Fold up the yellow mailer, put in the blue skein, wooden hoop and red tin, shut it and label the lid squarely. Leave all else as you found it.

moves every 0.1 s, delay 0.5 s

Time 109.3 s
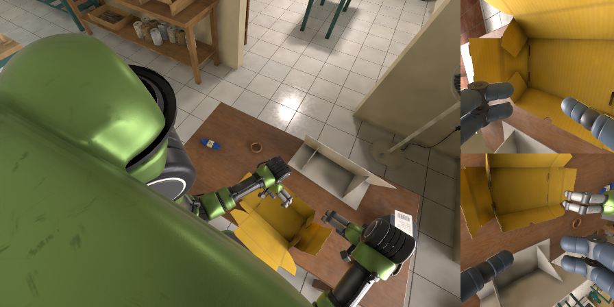C561 R591675283473584548432449552047t500467630i512531631m488531631e546652202 L558711313539581455446559560047t500533629i512469631m488468630e470652285

R473572520493501505500 L505533571502534495500
R473574522492502507500 L514530575496535497500
R475574523490506511500 L517531569493532499500
R478572526488510514500 L513536554493527500500
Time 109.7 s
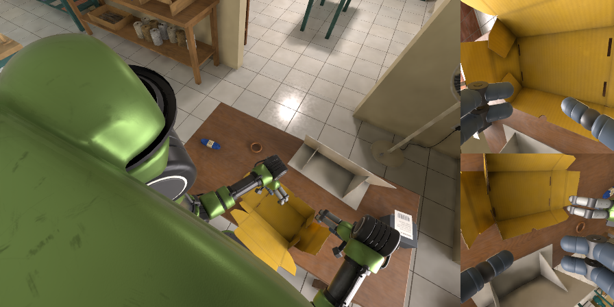C561 R588686287471585544433449554047t500467630i512531631m488531631e546652202 L556717321535582455459557571047t500533629i512469631m488468630e471652286

R481571527486515518500 L503542529495518500500
R483569527485517519500 L495544506
R486566521487516517500 L490538493
R490561514490512513500 L491528490
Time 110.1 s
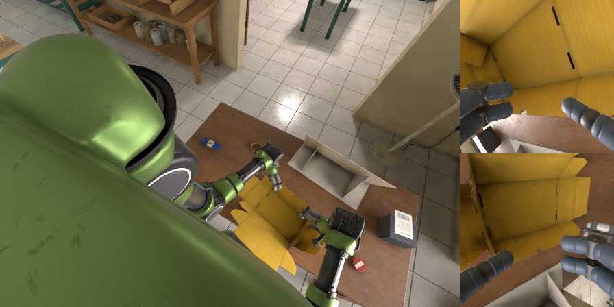C561 R580709293466586538438449560047t500467630i512531631m488531631e549652205 L558728342521580443489560580047t500533629i512469631m488468630e488650302

R494549507 L495516493501501500500
R497537502 L497508495
R499522500499502501500
hold
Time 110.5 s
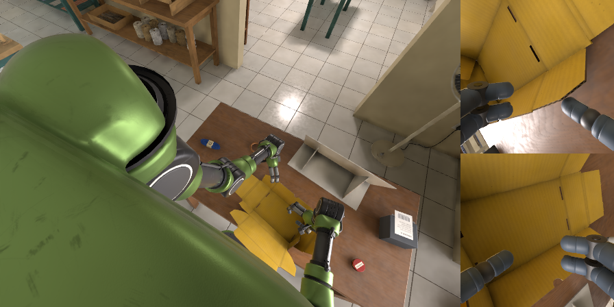C561 R573730301455584531458450576047t500467630i512531631m488531631e556651221 L558740348512577437501564577047t500533629i512469631m488468630e499643315

hold
hold
hold
hold
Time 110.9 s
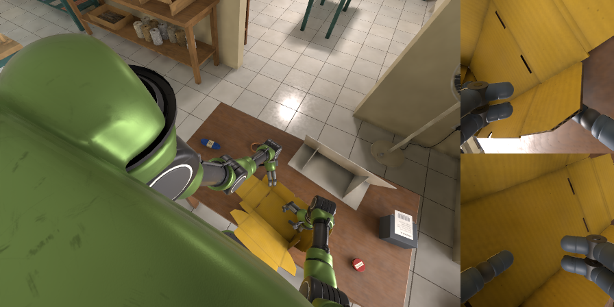C561 R572744303452582530466451580047t500467630i512531631m488531631e561649231 L557745347511577437502563578047t500533629i512469631m488468630e500643316

hold
hold
R500499498
R499498497
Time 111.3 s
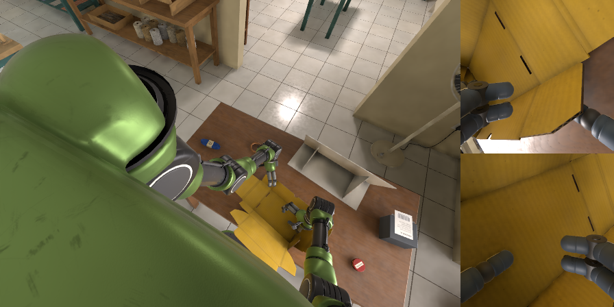C561 R572745303452582530467451581047t500467630i512531631m488531631e561649231 L557745346511577437502563578047t500533629i512469631m488468630e500643316

hold
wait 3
R499503501
R499506502
R498508503
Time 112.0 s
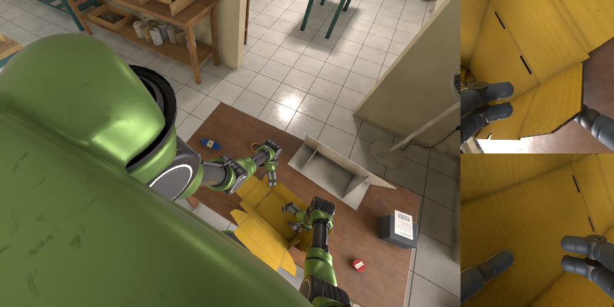C561 R572745303452582530467451581047t500467630i512531631m488531631e561649231 L557745346511577437502563578047t500533629i512469631m488468630e500643316

R498509503500499500500
R498509503
R499509501
R499510500
R500509499
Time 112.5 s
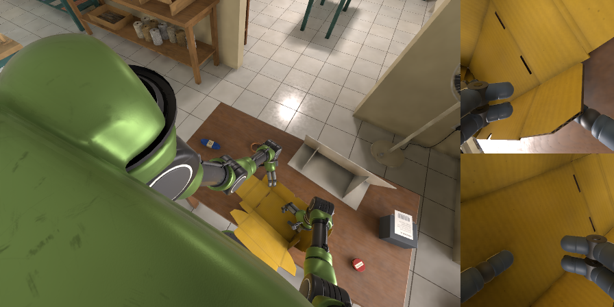C561 R572746303452582530467451581047t500467630i512531631m488531631e561649232 L557745346511577437502563578047t500533629i512469631m488468630e500643316

Rt500499500
hold
hold
R500503501501500500500t500495502
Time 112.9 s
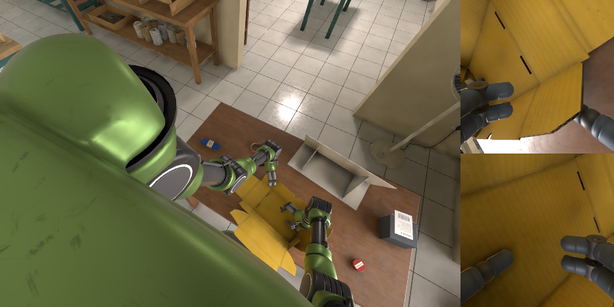C561 R572749304452582530466451580046t500468630i512531631m488531631e563648235 L557745346511577437502563578047t500533629i512469631m488468630e500643316

Rt500494503
Rt500493503
Rt500492504 L499500500
Rt500491504 L495502500
